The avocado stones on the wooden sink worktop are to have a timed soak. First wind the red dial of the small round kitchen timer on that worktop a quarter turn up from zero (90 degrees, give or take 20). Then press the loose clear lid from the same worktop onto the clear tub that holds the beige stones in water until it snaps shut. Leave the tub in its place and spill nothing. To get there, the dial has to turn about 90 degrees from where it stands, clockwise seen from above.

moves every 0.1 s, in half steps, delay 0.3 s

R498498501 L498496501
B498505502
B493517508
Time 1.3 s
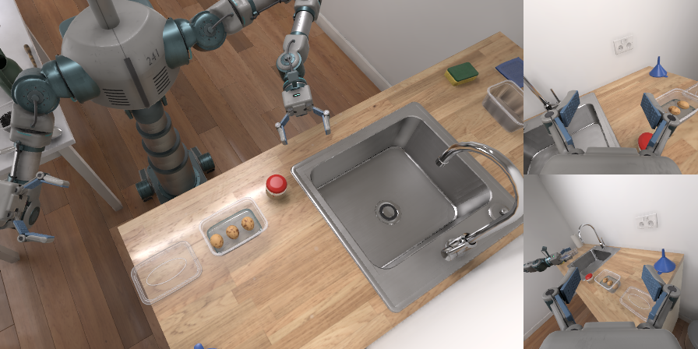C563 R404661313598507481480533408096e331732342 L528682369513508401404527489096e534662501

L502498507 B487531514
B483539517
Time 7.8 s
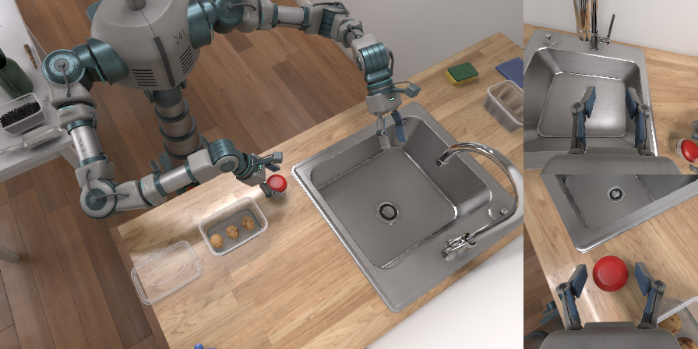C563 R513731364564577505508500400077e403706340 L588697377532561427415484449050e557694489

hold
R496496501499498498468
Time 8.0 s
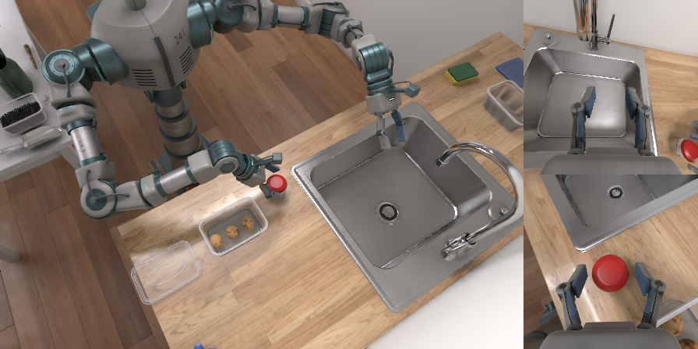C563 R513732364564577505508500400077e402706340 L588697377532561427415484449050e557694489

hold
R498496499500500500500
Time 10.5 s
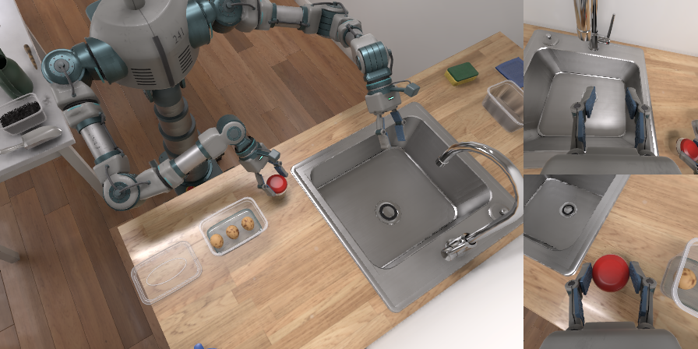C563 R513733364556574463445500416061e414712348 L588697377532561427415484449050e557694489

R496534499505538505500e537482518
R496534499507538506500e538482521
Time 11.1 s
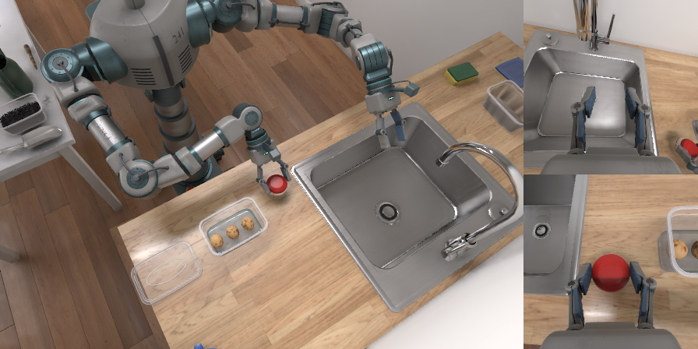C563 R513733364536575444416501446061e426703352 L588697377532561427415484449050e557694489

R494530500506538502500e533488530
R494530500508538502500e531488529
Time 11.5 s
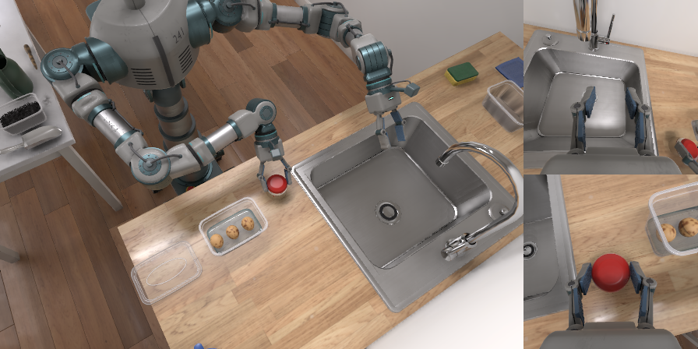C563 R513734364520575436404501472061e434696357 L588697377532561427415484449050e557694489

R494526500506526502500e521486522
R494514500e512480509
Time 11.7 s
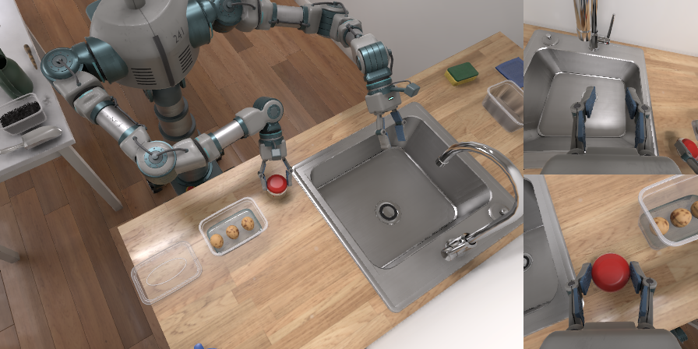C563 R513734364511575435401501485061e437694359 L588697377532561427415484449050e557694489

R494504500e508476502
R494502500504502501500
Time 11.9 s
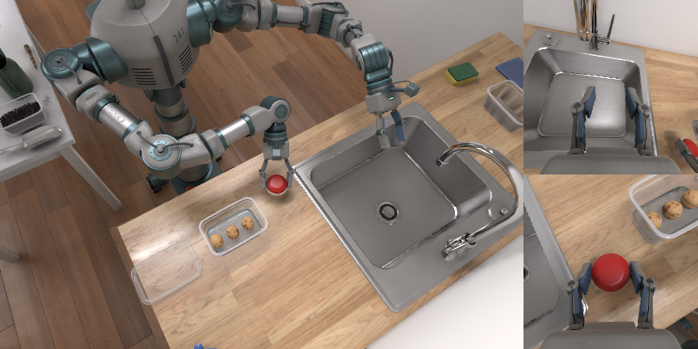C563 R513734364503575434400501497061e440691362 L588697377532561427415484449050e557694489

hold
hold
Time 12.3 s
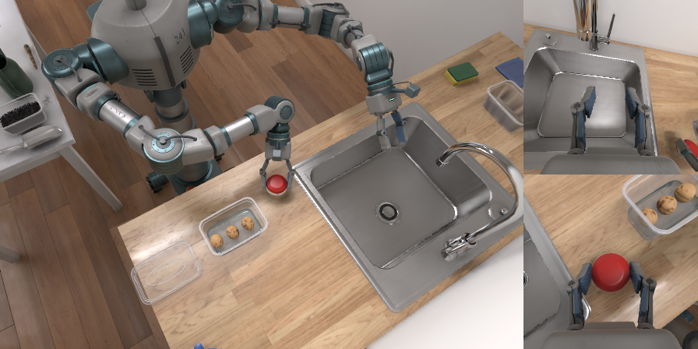C563 R513734364499576435400502503061e442686363 L588697377532561427415484449050e557694489

hold
hold
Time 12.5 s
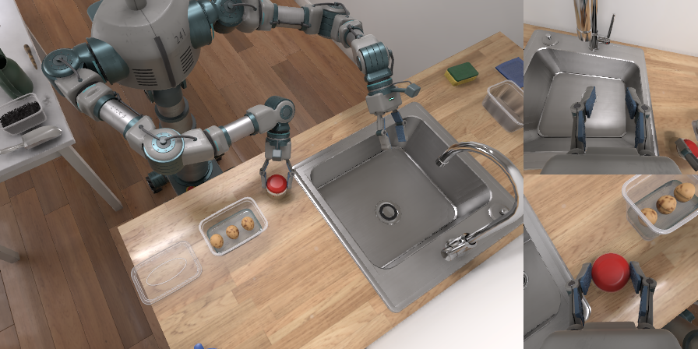C563 R513734364499576435400502503061e442686362 L588697377532561427415484449050e557694489

hold
hold
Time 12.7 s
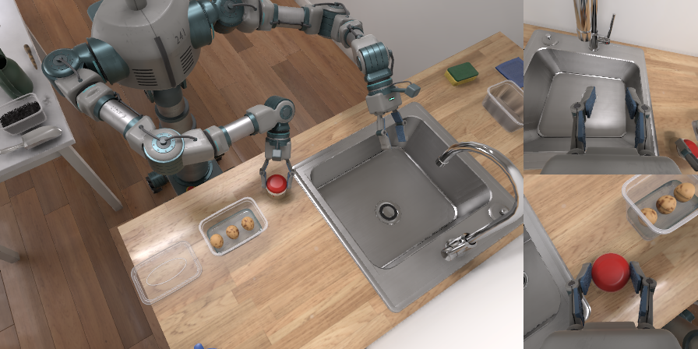C563 R513734364499576435400502503061e442686362 L588697377532561427415484449050e557694489

R498496501500500500516
hold
hold
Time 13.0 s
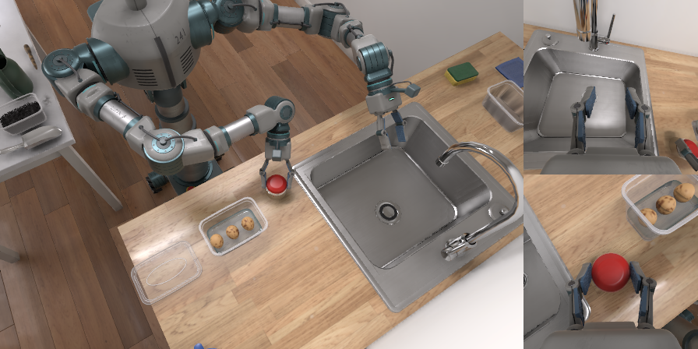C563 R513734364499576435400501503061e442686362 L588697377532561427415484449050e557694489

R496498501
R495492503 L490498497
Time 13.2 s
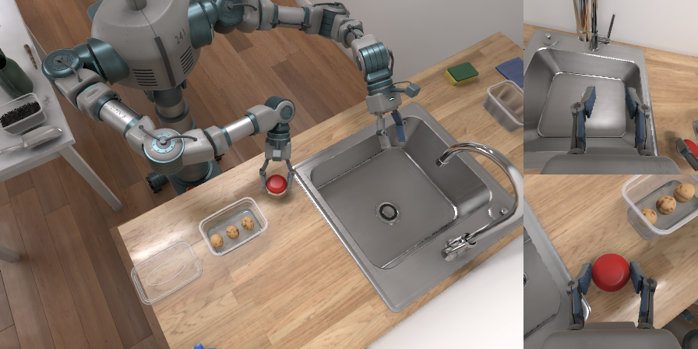C563 R513734364499576435400501503073e442686362 L588697377532561427415484449050e557694489

R495474505502500501500e507474504 L468500487
R492450506e508446502 L439502473502500501500
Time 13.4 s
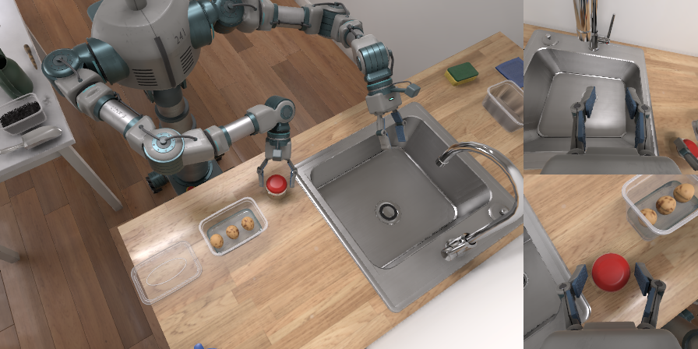C563 R513734364499576435400501503077e442686362 L588697377532561427415484449050e557694489

R482426504500498500500e499418496 L410504459
R466418489499492498500e477402477 L391506450502502501500e501514471
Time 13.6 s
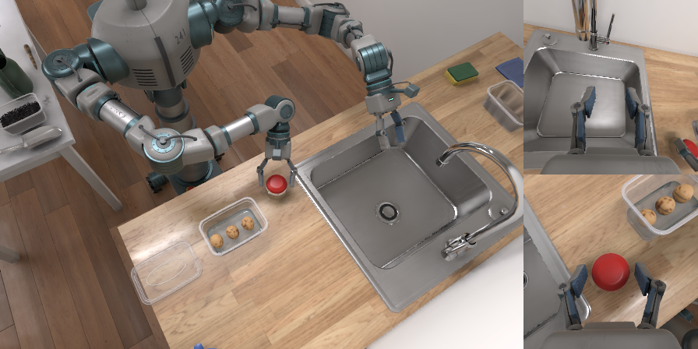C563 R513733364499576436400501503077e442686362 L587697376532561427415484449050e557694489

R442436462499484496500e442420447 L382506445503502503500e495526426
R421460439499478496500e413454425 L379506442
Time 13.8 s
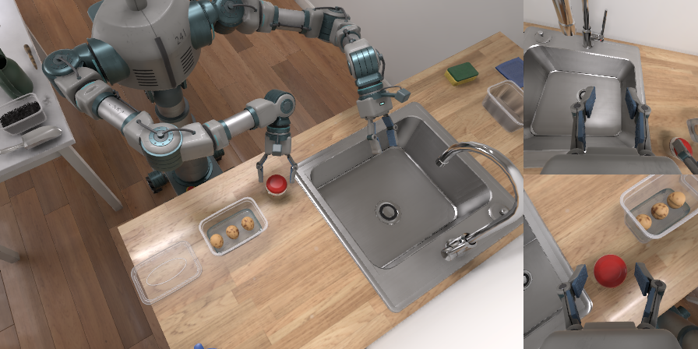C563 R511724365499576436400501503077e441674361 L577698371532562428415484449050e557697483

R412472429499476496500e393472419 L377510440504500501500
R412472427498476493500 L379506441504500501500
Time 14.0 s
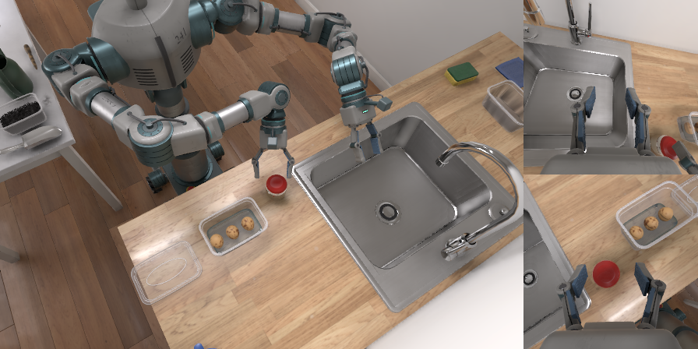C563 R508717363503576435400502499077e439669359 L568699367531562428415484450050e557696481

R413474431498476493500 L380508447503502503500
R413478431497476495500 L382508447
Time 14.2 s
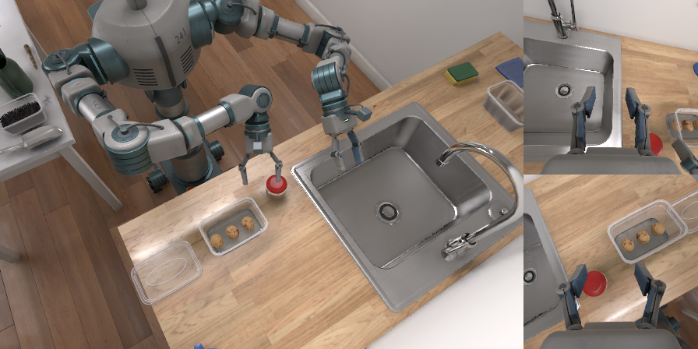C563 R499714355510576435401504490077e429663350 L555700361531563429415484450050e556701470

R411484430497478495500 L382506447504500501500
R411490430499478496500 L382508445504500501500
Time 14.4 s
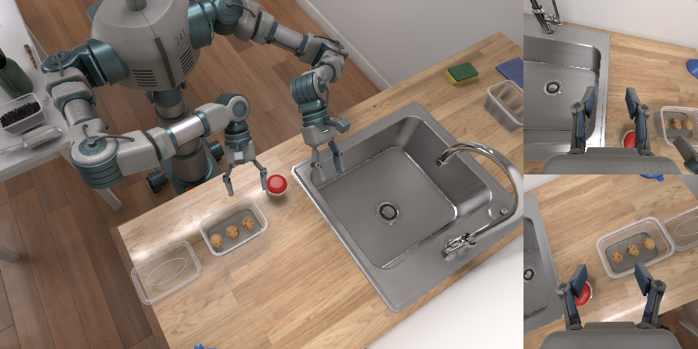C563 R490712347518575436402507480077e416660342 L542701354530564430415484449050e554703459

R411496430499480496500e356512480 L382510445503502503500
R411500432497482495500e358514495 L382512447e434510408
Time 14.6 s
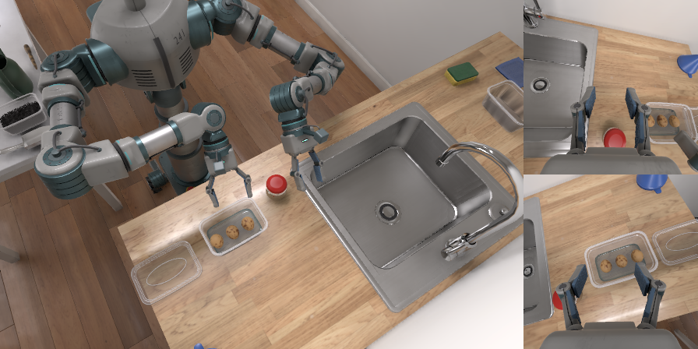C563 R478709338527573438405509469077e393659333 L525702347530565430415485449050e548705443

R410506434497482497500e359520508 L382514447501500502500e425512409
R410512434499482498500e362530519 L382518447504500501500e420506414
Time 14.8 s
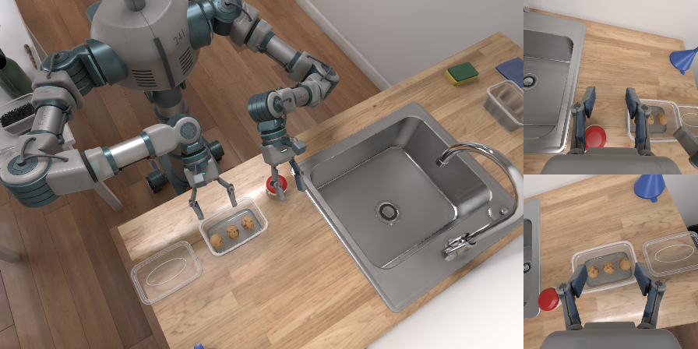C563 R471709332532573440408510463077e385660332 L516704342529566431415485449050e545705437

R412512433499484496500e370532529 L384518446502502501500
R412518435497484495500e378530539 L385526448501502502500
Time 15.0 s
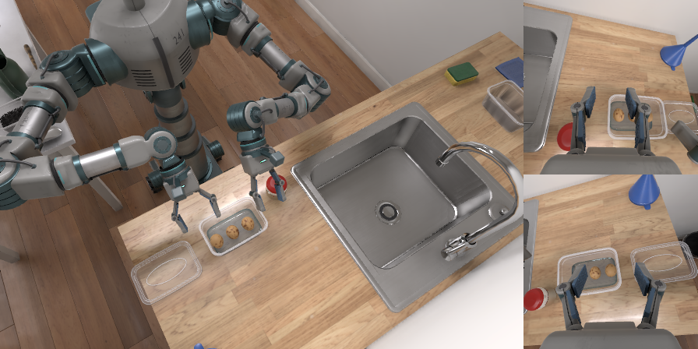C563 R459710323539572442411512455077e362662332 L500706335528567432415484449050e534706422

R411520437497484495500 L385528450501502502500
R415518440499484498500 L391528452501502502500
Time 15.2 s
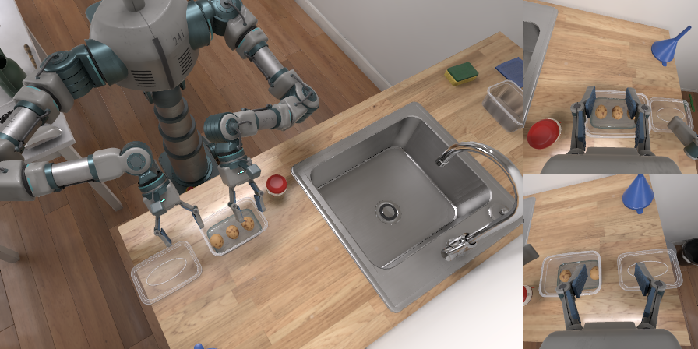C563 R449712315544571445415513450077e347666335 L487708328528568433415485449050e525706413

R422516444499484498500 L402530457
R436512452497486497500 L419528464
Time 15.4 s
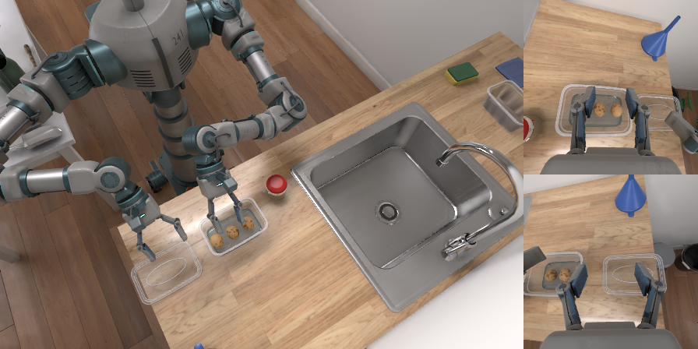C563 R439714307549569447418514444077e334669340 L474711322527569433415485449050e515706406

R453508467499492498500 L443520474499500502500
R472504480498496499500 L465510484
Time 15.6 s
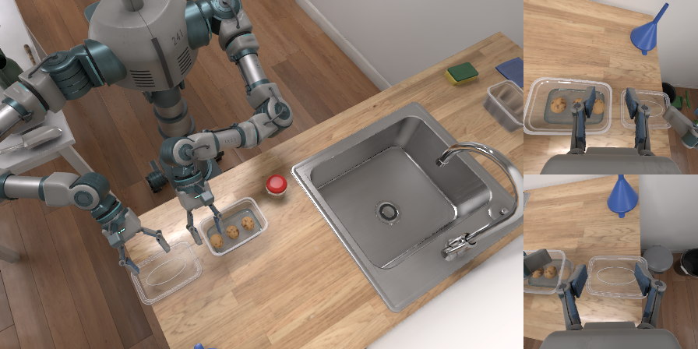C563 R432716302551569449421515440077e328671343 L465714318527570434415485449050e510706404

R489500493498498499500 L486504496
L499500502
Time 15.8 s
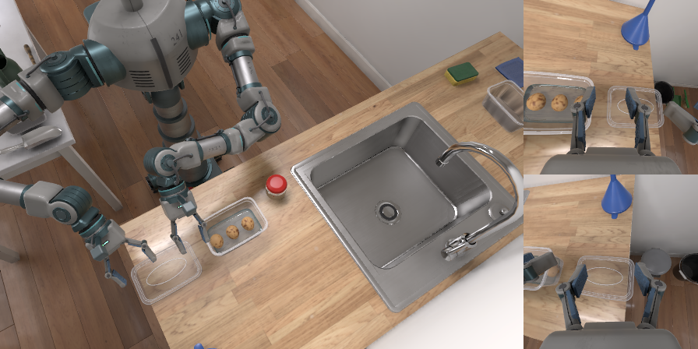C563 R426718297555568451424516437077e321673348 L456717314527570434415485449050e502705400

hold
hold
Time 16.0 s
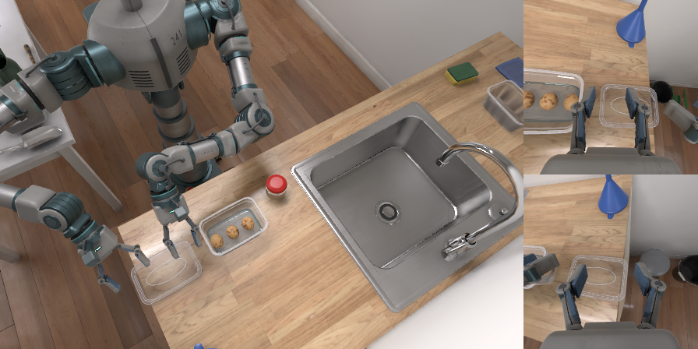C563 R423719295556567452425516435077e319674350 L453718312527570434415485449050e497705398

hold
hold
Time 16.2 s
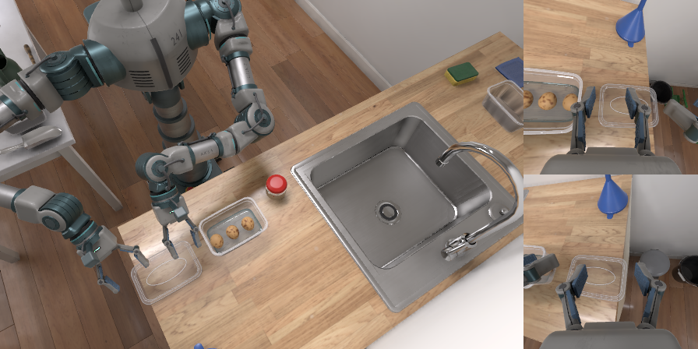C563 R423719295556567452425516435077e318674350 L453718312527570434415484449050e497705398

R503496503 L503498505
hold
R503496505
R501496504 L501496502
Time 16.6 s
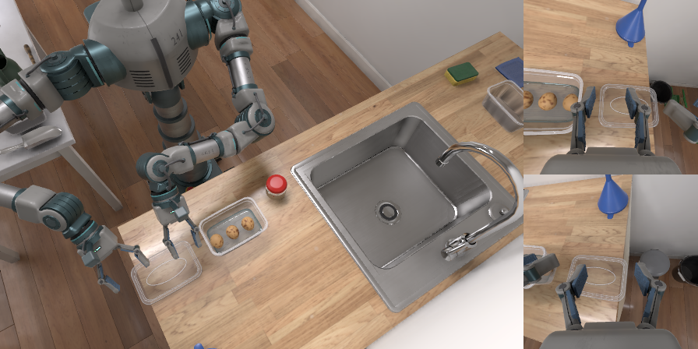C563 R423719295556567452425516435077e318674350 L453719312527570433415484450050e497705398

hold
R499496502500500500473
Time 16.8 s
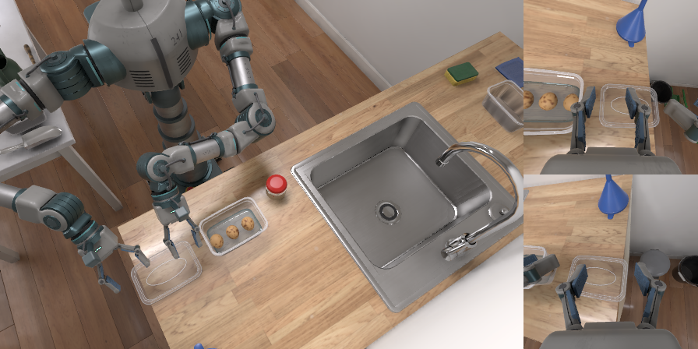C563 R423719295556567452425516435077e319674350 L453719313527570433415484450050e497705399

R497508503 L495508503
R492524506 L489524501
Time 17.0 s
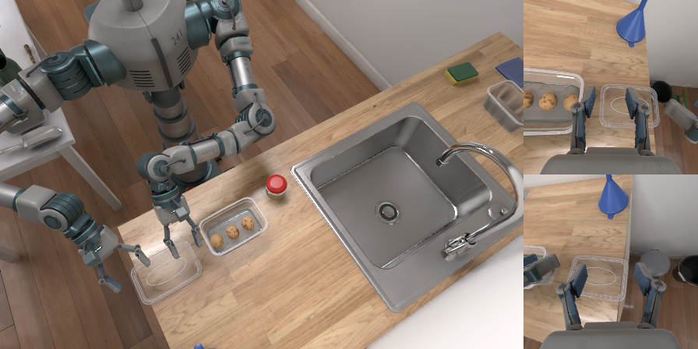C563 R423719295556567452425516435077e319674350 L454719312527570433415484450050e497705399

R490540506 L487540501
R493552504501498502500 L491552502
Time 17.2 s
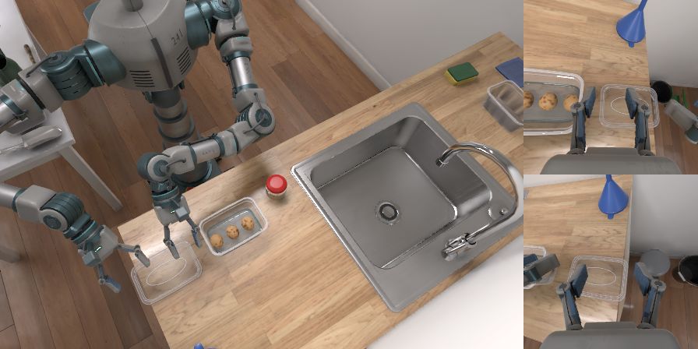C563 R423719295556567452425516435073e319674350 L454719312527570433415484450050e497705399

R497560503e508508492 L497560503
R501558502500500500500 L501558502
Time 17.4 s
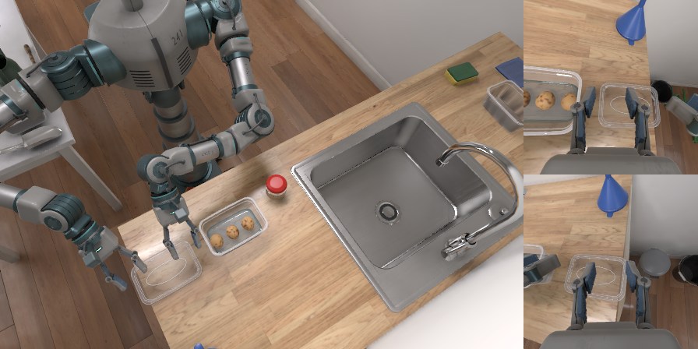C563 R422723295556567452425516436050e318675351 L452723312527570433415484450050e496708399

R501548502 L501550502
R501538504 L501538504
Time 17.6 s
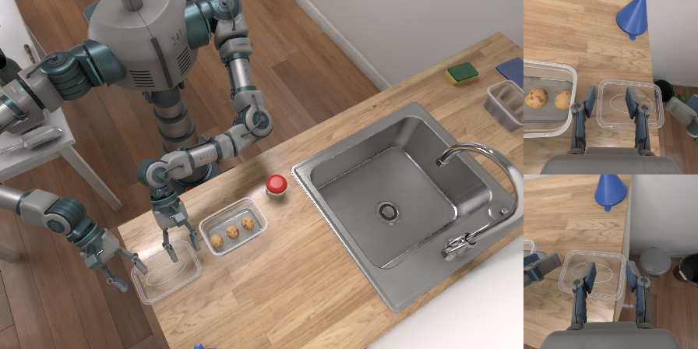C563 R421729295556568453426516435050e319676350 L451729312527570433415484450050e496711400

R501526504 L501526504
R501516504 L501516504
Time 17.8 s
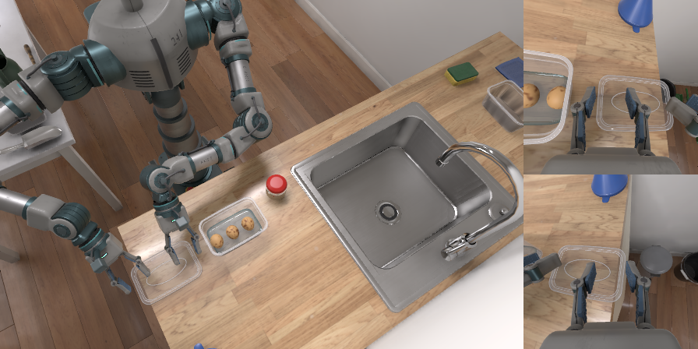C563 R422734295556568453426516435050e319677349 L451734312527570434415484449050e495713401

L501508504
hold
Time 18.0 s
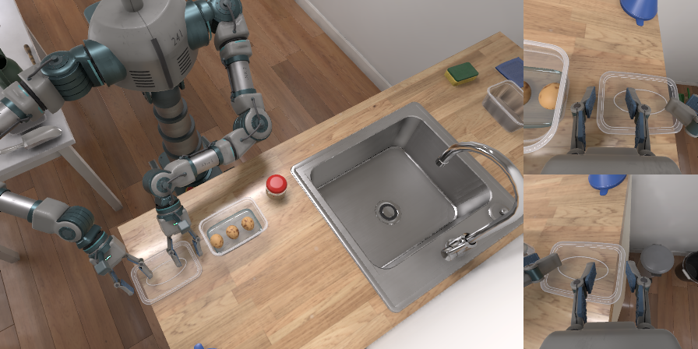C563 R421740295556568453426516435050e320679349 L451740312527570433415484450050e495715402

R501498502
hold
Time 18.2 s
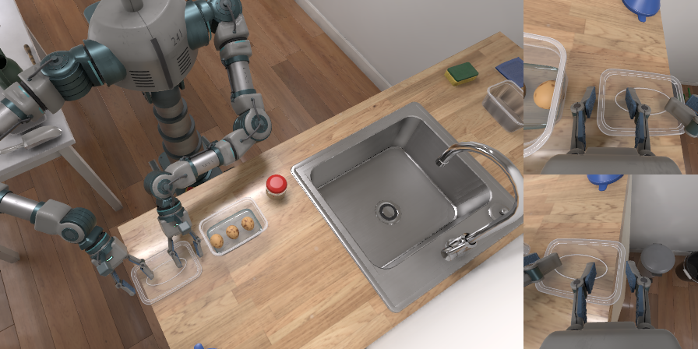C563 R422741296556568452426516435050e320679349 L451741312527570433415484450051e495716402

hold
R503496503 L498500501
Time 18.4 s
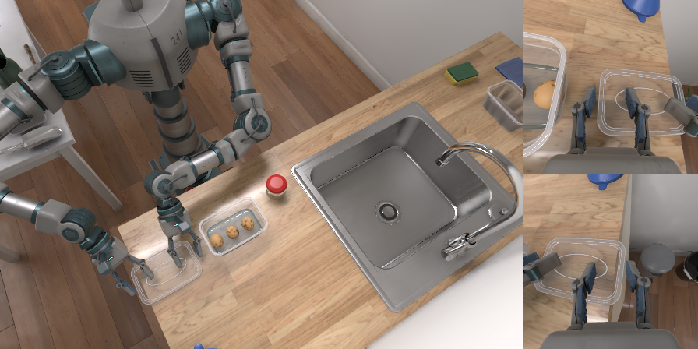C563 R422741296556568452426516435050e320679349 L451741312527569433415484450050e495716402

R507496506 L494496498
R510496509 L490496497
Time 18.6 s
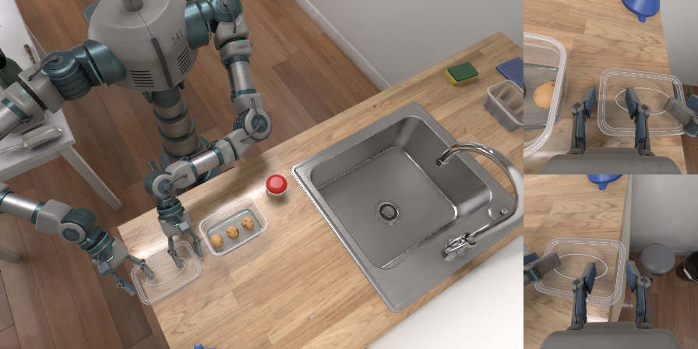C563 R422742296556568452426516435050e320679348 L451741312527569433415484450050e495716402

R512496509 L488496497
R514496510 L486496496
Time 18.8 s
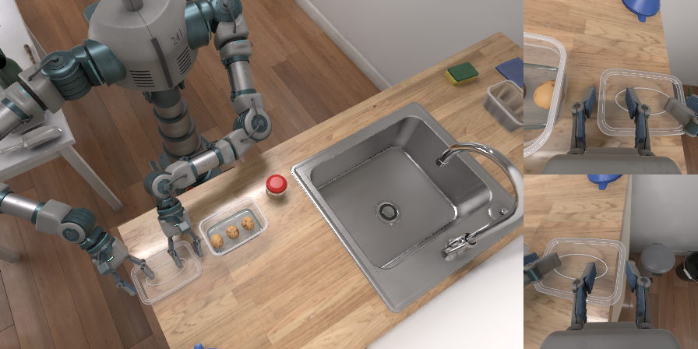C563 R422742296556568452426516435050e321679348 L451741312527569433415485450051e495716402

L486494496499502502500
L488494499
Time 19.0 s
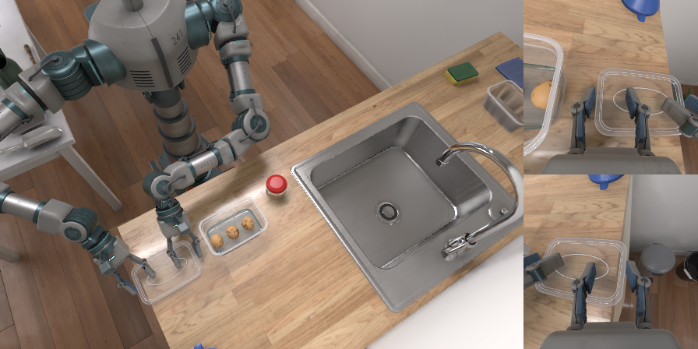C563 R422742296555568452425515435051e321679348 L450741312527570434415485449051e494715402

hold
hold
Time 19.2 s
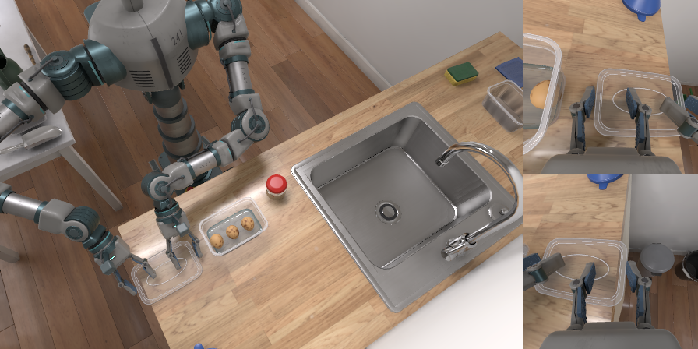C563 R423742296554568451425515436052e321679348 L450741311528570434415486449052e493715401

R511488511 L487486501
R511478511 L487476501
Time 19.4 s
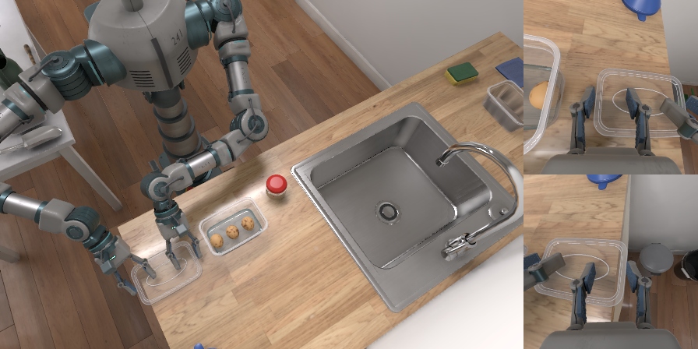C563 R423742296554569451424514436052e321679348 L450741311528570435415486449052e493715401

R511466511 L487464501
R511456511 L487454501
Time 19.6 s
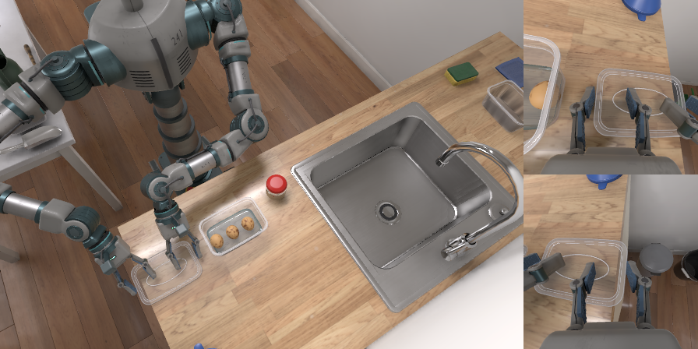C563 R423742296554569451424514436052e321679348 L450741311528570435415487449052e493715401

R510446509 L488442499
R510438509 L486434498
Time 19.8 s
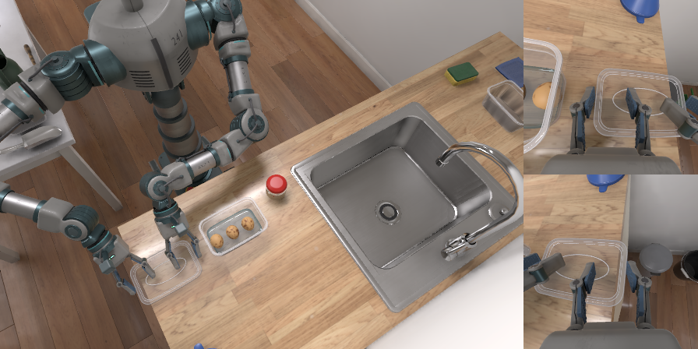C563 R422738296554569451424514436052e321679348 L450738311528570435415486449052e493713401

R512432509 L485430500
R513430512 L489428501
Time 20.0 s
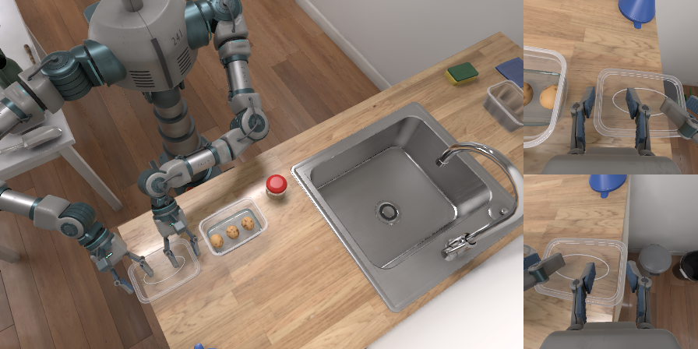C563 R422734296554569451424514436052e320678349 L450734311528570435415486449052e493712400

R526434519 L502432509
R542442528e519480484 L518440517e503486495
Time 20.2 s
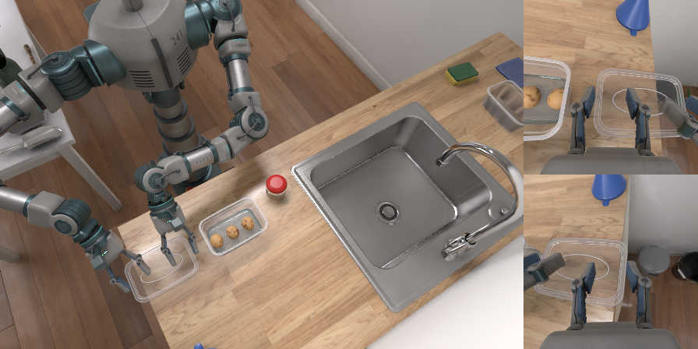C563 R422728296554569451424514436052e319677349 L450728311528570435415486449052e493709399

R557464536e531482475 L533462525e533498509
R567484543e537490471 L543484532
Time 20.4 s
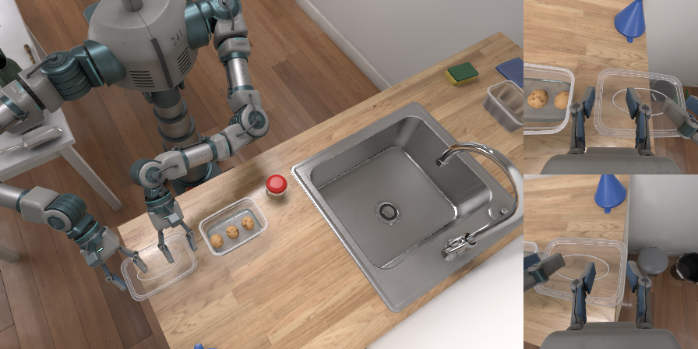C563 R422721296554568451424514436052e319675350 L450721311528570435415486449052e493706397

R572496546e546496467 L549494534
R572498546e553494467 L549496534
